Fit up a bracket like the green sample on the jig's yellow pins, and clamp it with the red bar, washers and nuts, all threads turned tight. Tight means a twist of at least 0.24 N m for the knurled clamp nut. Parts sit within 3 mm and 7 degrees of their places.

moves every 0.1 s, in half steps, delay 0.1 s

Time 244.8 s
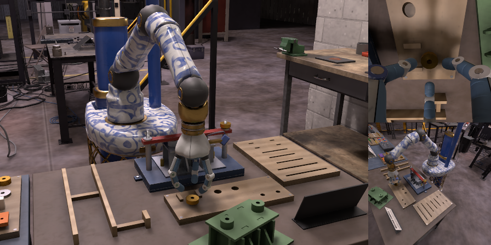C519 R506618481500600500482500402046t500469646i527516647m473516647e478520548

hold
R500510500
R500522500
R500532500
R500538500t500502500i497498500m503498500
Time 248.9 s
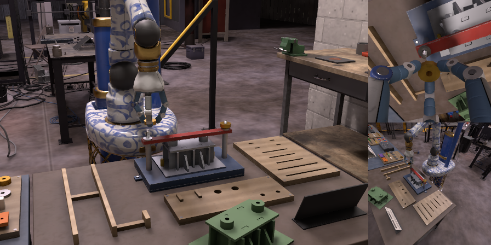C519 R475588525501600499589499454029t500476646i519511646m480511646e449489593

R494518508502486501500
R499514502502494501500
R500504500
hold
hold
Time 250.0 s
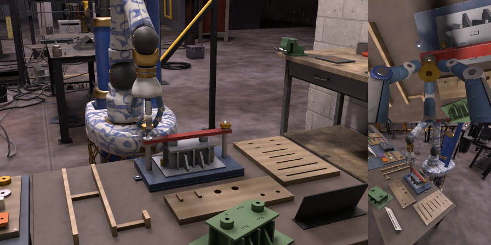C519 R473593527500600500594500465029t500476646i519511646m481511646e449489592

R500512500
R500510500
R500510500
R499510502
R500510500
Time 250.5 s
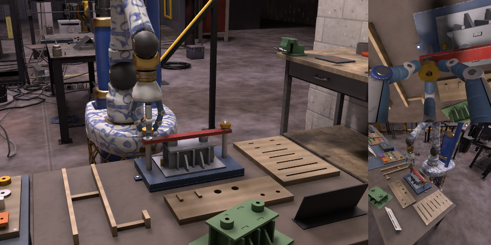C519 R473596527500600500594500465029t500476646i519511646m480511646e449489591

R500508500i483492492m515490493
R500506500
hold
R500500500
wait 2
R500500500498542499500t500511495i485493492m515492493
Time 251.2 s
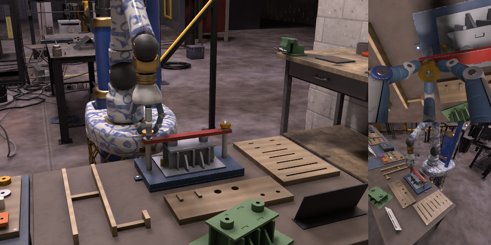C519 R473598527500600500594500465029t500476646i519511646m480511646e450490590

R500500500498584499500i485493493m514492493
R500500500500604500500t500510496i486494494m513492494
R500500500501604498500
R500500500501604498500i487494494m512492494
R499500502500606500500t500509496
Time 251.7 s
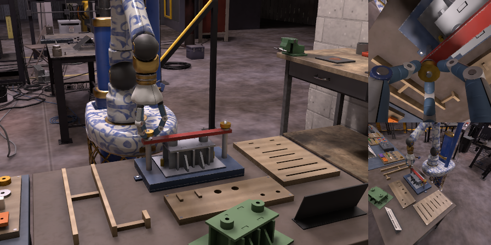C519 R473598527500600499552499415029t500476646i519511646m480511646e450490590

R500500500500606500500m512493494
R499500502500606500500
R499500502500604500500t500509497
R500500500500604500500
R500500500500606500500
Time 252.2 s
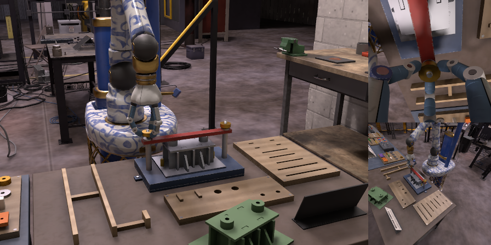C519 R473598527500600499461499408030t500477645i520511646m480512646e450490590

R499500502500606500500
R499500502500604500500
R499500502500604500500
R500500500500606500500
R500500500500606500500
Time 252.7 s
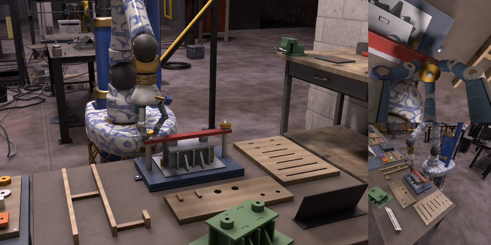C519 R473598527500600499402500479030t500477646i520511646m481512646e450490590

R500500500500606500500
R500500500500604500500t500506498i490496496m508494497
R500500500500604500500t500502499i496499499m503498499
R500500500500598500500t500499500i501500500m499500500
R500500500500564500500t500499500i501501500m499501500
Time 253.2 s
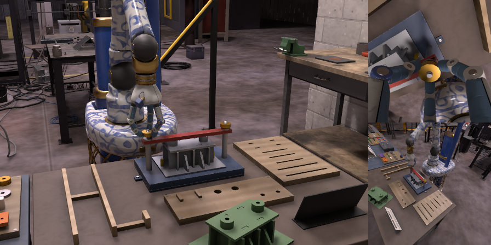C519 R473598527500600500426500567030t500476646i520511647m480512646e451490590

Rt500498500i502501500m499501500
Rt500498500i502502500m498501500
Rt500497500m498501500
Rt500499500i502502500m497501500
R500500500500484500500t500499500i502502500
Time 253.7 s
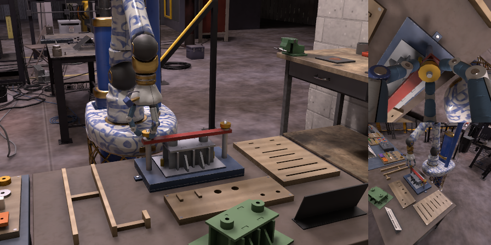C519 R473598527500600500448500585037t500473646i523513647m478514647e451490590

R500500500500440500500
R500500500500404500500t500499501m499500500
R500500500500388500500m499500500
R499500502500386500500
R499500502500384500500t500499500
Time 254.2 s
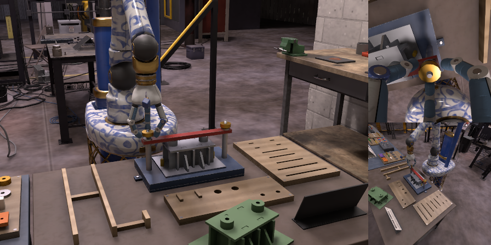C519 R473598527500600500405500532041t500472647i525514647m475514647e451490590

R500500500500384500500
R500500500500386500500
R500500500500386500500
R500498500500386500500
R500498500501386498500
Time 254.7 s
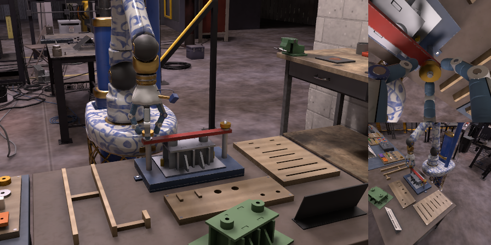C519 R473598527499600499424499434042t500471647i525514647m475514647e450490590

R500500500501386498500
R500500500500386500500
R500500500500384500500
R500500500500384500500
R498500499500386500500
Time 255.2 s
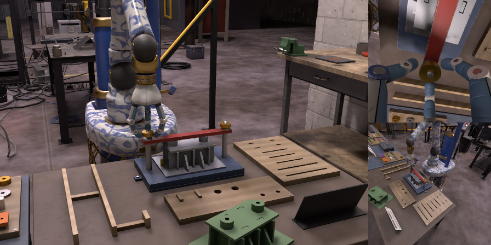C519 R473598527500600499519499402042t500471647i525514647m475514647e450490590

R500500500500386500500
R500500500500386500500
R500500500500386500500
R500500500500386500500
R500500500500384500500
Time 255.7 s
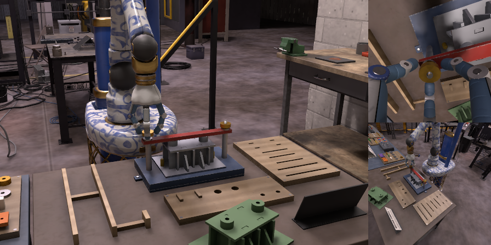C519 R473598527501600500594499466042t500471647i525514647m475514647e450490590

R500498500500384500500
R500498500500386500500
R500500500500386500500
R500500500500386500500
R500500500498386499500
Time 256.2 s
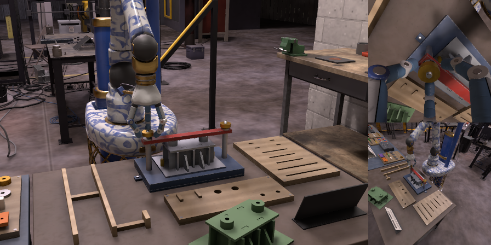C519 R473598527500600500577500564042t500471647i525514647m475514647e449490590

R500500500498386499500t500505500i496497500m504498500
R500500500500384500500i495497500m505497500
R500500500500402500500t500505500
R500498500500446500500t500501500i495497500m505497500
Ri499499500m505497500
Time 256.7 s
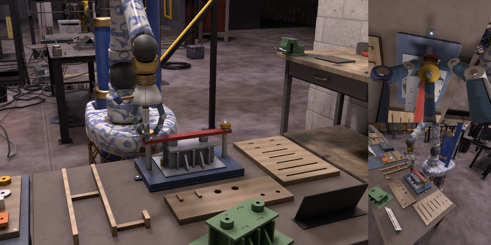C519 R473598527500600500493500600033t500475647i521512647m479512647e449490589

R500500500500498500500t500503499i497498499m503499499
Rt500508497i493496496m507496496
Rt500509497i490494495m509495495
hold
R498498499500504500500t500508497
R498498499500538500500i491494496m509495496
R500498500500580500500
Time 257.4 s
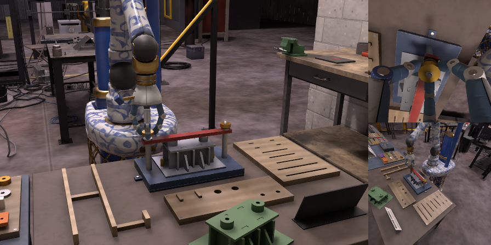C519 R473598527500600500491500600030t500476647i520512647m480511646e449490589

R500498500500606500500t500509497i489493495m511493495
R500498500500614500500t500510496i488492494m512492494
R498498499500616500500i487492494
R497500501500616500500
R499498502500614500500
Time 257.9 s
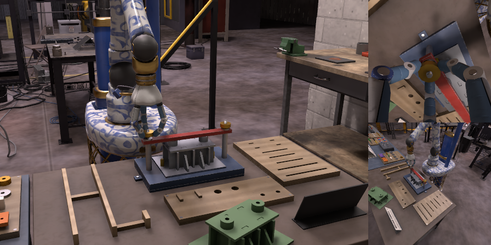C519 R473598527500600500572500569030t500477646i520511647m481512646e449490590

R499498502502614501500
R499498502502614501500
R499498502500616500500
R499498502500616500500
R499498502500614500500
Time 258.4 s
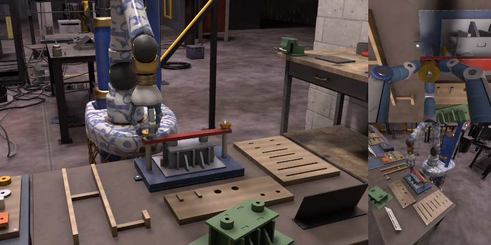C519 R473598527500600499596500473030t500477646i520511647m481512646e450490590

R499498502502614501500
R499498502500614500500
R499500502500614500500
R499498502500616500500
R499498502500616500500
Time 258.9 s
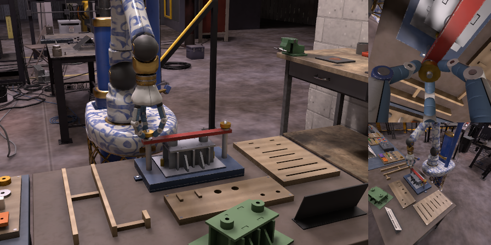C519 R473598527500600499526499403030t500477646i520511647m481512646e450490590

R499498502500614500500
R499498502500614500500
R499498502500614500500
R499498502500614500500
R500498500498614499500
